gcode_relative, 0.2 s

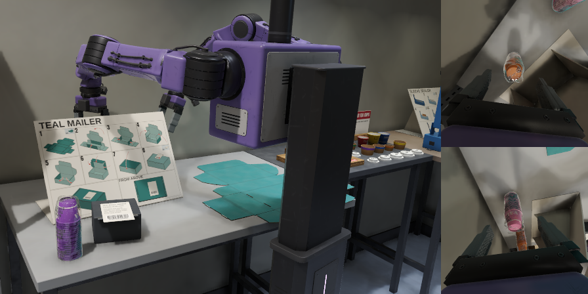R 617 -55 981, 4 40 -92, -99 12 1, 94. L 650 224 987, 0 0 -100, -92 -39 0, 94. Base. Camera -670 905 1347, 69 -68 -26, -69 -72 5

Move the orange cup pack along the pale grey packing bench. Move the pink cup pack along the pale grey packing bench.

T1 G91 G1 X1.0 Y2.0 Z-2.5
